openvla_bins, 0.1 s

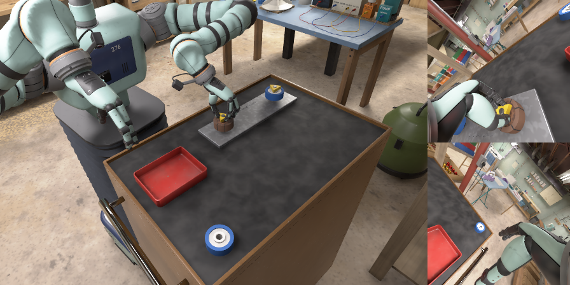R -179 -24 538, 6 74 67, 73 42 -53, 81, tips 13 -10 103, 18 89 104, 3 90 105. L 28 -75 834, 6 74 67, -94 -19 29, 15, tips 12 -23 104, 19 -48 106, 3 -55 105. Base. Camera 563, -6 -74 -67

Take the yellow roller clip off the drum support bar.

128 128 128 128 128 128 255 128 128 128 128 128 128 128 128 128 128 128 128 128 128 128 0 128 128 128 128 128 128 128 128 128 128 128 128
